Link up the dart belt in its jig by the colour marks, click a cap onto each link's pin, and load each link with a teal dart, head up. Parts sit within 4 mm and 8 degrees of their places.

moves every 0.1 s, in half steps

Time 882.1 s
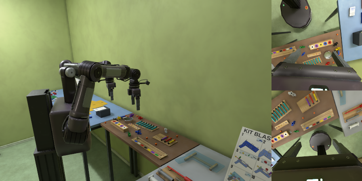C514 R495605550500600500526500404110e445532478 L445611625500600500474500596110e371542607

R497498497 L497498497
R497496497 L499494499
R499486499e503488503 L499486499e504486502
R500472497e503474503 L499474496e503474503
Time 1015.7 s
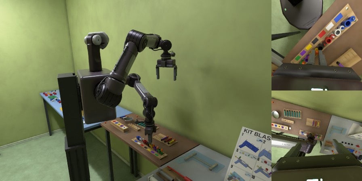C514 R548565561500600500582500442110e500500497 L517672550501600500525500597012e492573612

L499504499
L499504499
hold
hold
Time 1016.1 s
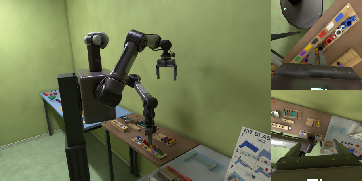C514 R548565561500600500582500442110e500500497 L517673550501600500525500597012e492574612

hold
L497508500
L497516500
L497522500
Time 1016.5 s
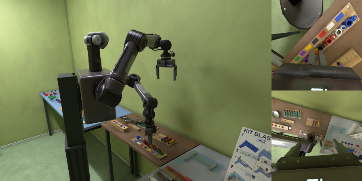C514 R548565561500600500582500442110e501500497 L517673550501600500525500597012e492574612

L497528500
L497528500
L496526501
L496514501
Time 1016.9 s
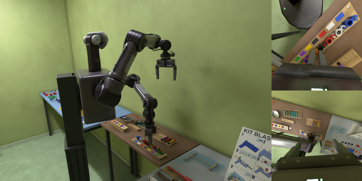C514 R547565561500600500582500442110e501500497 L517674550502600500525499597012e492574611

L496502501
L497500500
hold
hold
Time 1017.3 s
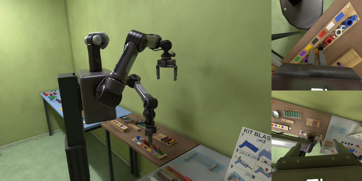C514 R548565561500600500582500442110e500500497 L517674550501600500525500597012e492574612

hold
L497496500
L497492500
hold
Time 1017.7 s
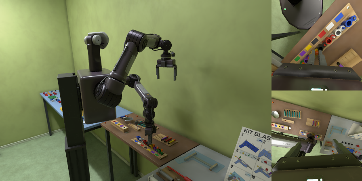C514 R548565561500600500582500442110e500500497 L517673550501600500525500597012e492574612

L499496499
hold
hold
hold
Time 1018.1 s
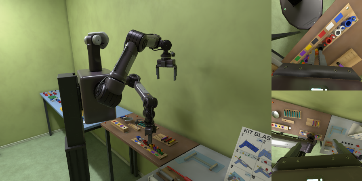C514 R548565561500600500582500442110e500500497 L517673550501600500525500597012e492574612

L499504499500498500500
L500506497500498500511
L499504499500498500500
hold
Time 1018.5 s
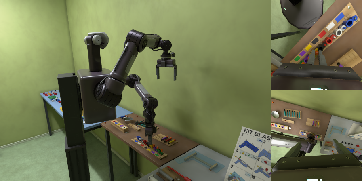C514 R548565561500600500582500442110e500500497 L517674550501600500523500597017e492575612

hold
L500496500
L500482503
L497470511500498500500e497478514
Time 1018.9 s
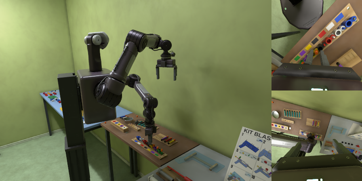C514 R548565561500600500582500442110e500500497 L517672550501600500523500597023e492574612

L491474546500492497500e480478540
L485484584502486496503e457482572
L480494608502484496500e440486585
L478498621502484496500e427486586
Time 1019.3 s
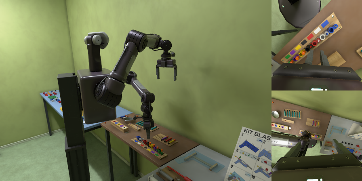C514 R548565561500600500582500442110e501500497 L515668566503600501515499599023e483569626

L478498624502484496500e417480584
L480498622502484496500
L480500622502484496500
L478500624503484494500
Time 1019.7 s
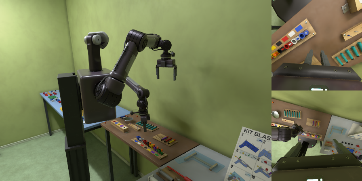C514 R548565561500600500582500442110e501500497 L511668591506600502504498600026e463566643

L478498624503484494500e408488542
L480498622502484496500e411488533
L480498622502484496500e415488526
L478498621503484494500
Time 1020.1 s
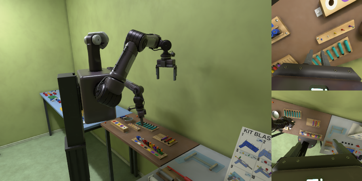C514 R548565561500600500582500442110e501500496 L505669622510599504490497599026e442563651

L480498622503482494500
L480498622502482496500
L478498624502484496500
L480498622503484494500
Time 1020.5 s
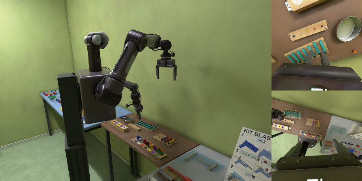C514 R548565561500600500582500442110e501500496 L500668649513599507477496597026e427563652

L480498622503484494500e476496500
L480496622502484496500e489496500
L481496621502484496500
L480498614503484494500
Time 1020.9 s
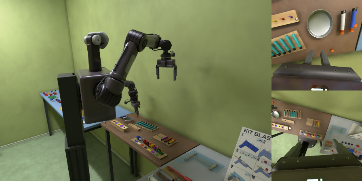C514 R548565561500600500582500442110e501500496 L496668674515599509466497594026e423563652

L483506594503486494500
L486514567503488497500
L496520534
L502522509501498499500
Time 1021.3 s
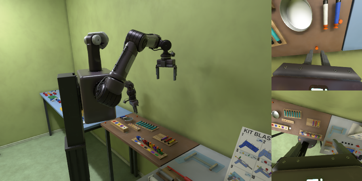C514 R548565561500600500582500442110e501500496 L493672693517598512457496590026e425565652

L503518500
L501510499
L499506499
hold
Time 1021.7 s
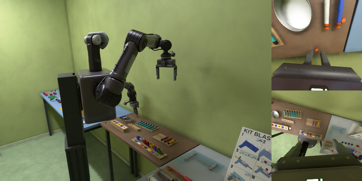C514 R548565561500600500582500442110e501500496 L494675693517598512457496590026e427566652

hold
hold
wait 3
L499496496
hold
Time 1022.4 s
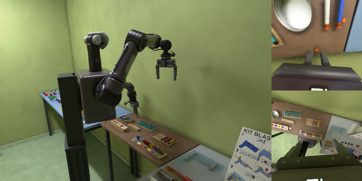C514 R548565561500600500582500442110e501500496 L494675693517598512457496590026e427566652

hold
hold
L501510499e521500499
L506524500
L506528500
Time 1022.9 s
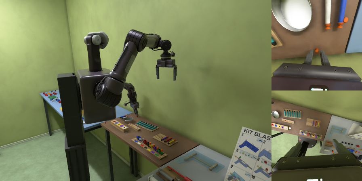C514 R548565561500600500582500442110e501500496 L495678693517598512457496590026e430566652

L503528500500500500474
L503514500
L499502499
hold
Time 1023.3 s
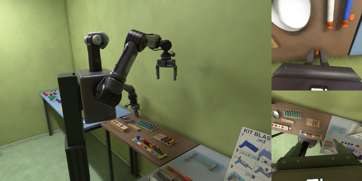C514 R548565561500600500582500442110e501500496 L495682694517598512457497590013e433568652

hold
hold
L500494497
L500480497
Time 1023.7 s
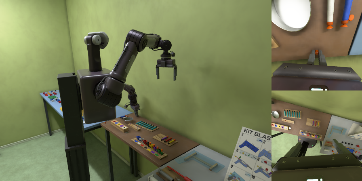C514 R548565561500600500582500442110e501500496 L495681694517598512457496590012e433568652

L499462496
L499436482500506500500
L501422463500510500500
L506442424499514501500
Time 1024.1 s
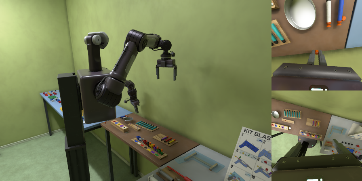C514 R548565561500600500582500442110e501500496 L496668688518598511462496592012e425564652

L509474389499518501500
L512490375499518501500
L512494372497518500500e497494503
L512496372497518500500
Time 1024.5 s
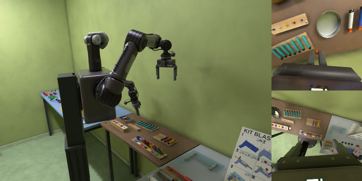C514 R548565561500600500582500442110e501500496 L499666661519598508475497597012e420562652

L514494373499518499500
L511494373500518500500
L511494373500518500500
L512494372497518500500e554496499
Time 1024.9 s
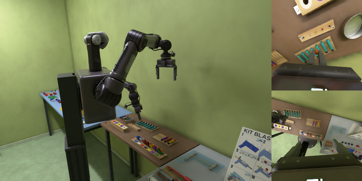C514 R548565561500600500582500442110e501500496 L502665633520598505489497599012e425563652

L512494372497518500500
L511492373499518501500
L511494373499516501500
L514494373499516499500
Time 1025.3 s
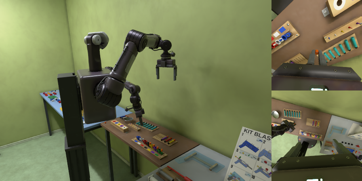C514 R548565561500600500582500442110e501500497 L505664606520598501502498600012e440563651

L511494373499518499500e597506473
L511494373499518499500e606502459
L511494373499518501500
L511494373499518501500
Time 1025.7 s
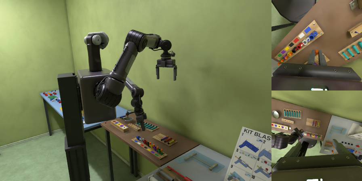C514 R548565561500600500582500442110e501500497 L508663578520598498515499599012e463565643

L511494379500516500500
L510494398499514499500e575512434
L506498424499512499500e553504448
L505512458
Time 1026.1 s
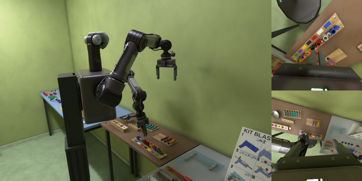C514 R548565561500600500582500442110e501500497 L511663558520598495525500597012e481567629

L505524485
L503522497
L501516501
L501510499
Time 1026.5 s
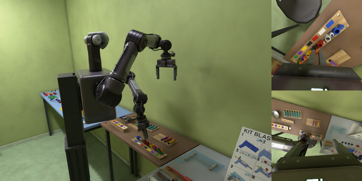C514 R548565561500600500582500442110e501500497 L511667558520598495525500597012e482570627

L500504497
hold
L499500499
hold
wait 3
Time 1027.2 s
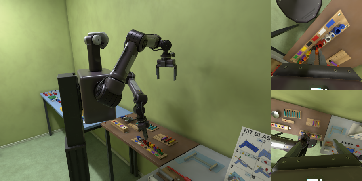C514 R548565561500600500582500442110e501500497 L512668557520598495525500597012e482571627

hold
hold
hold
L499500499
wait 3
L496504498
L496510498
L499510499
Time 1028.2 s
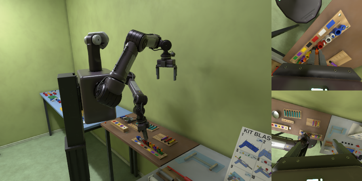C514 R548565561500600500582500442110e501500497 L511669558520598495525500597012e482572627

L500506497
L500504497
L500504497501500501500
L500504497
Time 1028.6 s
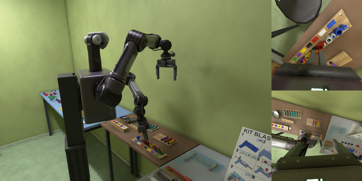C514 R548565561500600500582500442110e501500497 L512671557519598495525500597012e483572626

L501502499500500500500
L499504499
L497506500
L497506500
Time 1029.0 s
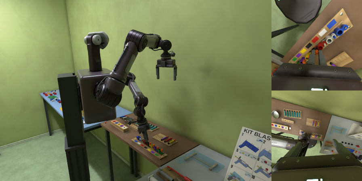C514 R548565561500600500582500442110e501500497 L512672557520598495525500597012e483573626

L499504499
L499502499
hold
hold
hold
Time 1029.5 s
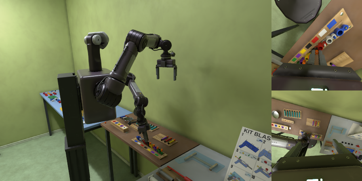C514 R548565561500600500582500442110e501500497 L512673557520598495525500597012e482573626

L499508499
L499516499
L497522500
L497528500
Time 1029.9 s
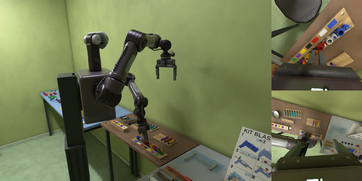C514 R547564561500600500582500442110e501500497 L512673557520598495525500597012e482574626

L497528500
L496526501
L496514501
L496502501
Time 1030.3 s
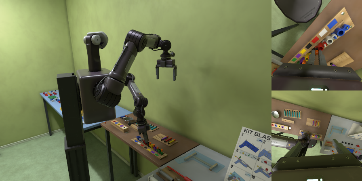C514 R548565561500600500582500442110e501500497 L512673557521598495525500597012e482574626

L497500500
hold
L496500498
hold
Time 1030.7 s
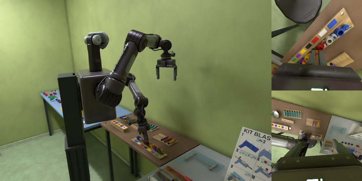C514 R548565561500600500582500442110e501500497 L512673557520598495525500597012e482574626

hold
L499496499e503494497
L499492499e504488499
hold
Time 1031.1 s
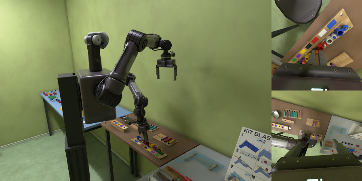C514 R548565561500600500582500442110e501500497 L512673557519598495525500597012e483573626

L499496499
hold
hold
hold
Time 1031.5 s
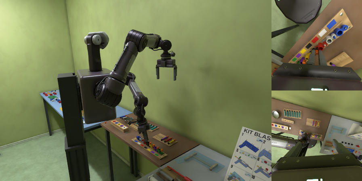C514 R548565561500600500582500442110e501500497 L512672557519598495525500597012e483573626

L500502497500498500500
L501506499500496500511
hold
hold
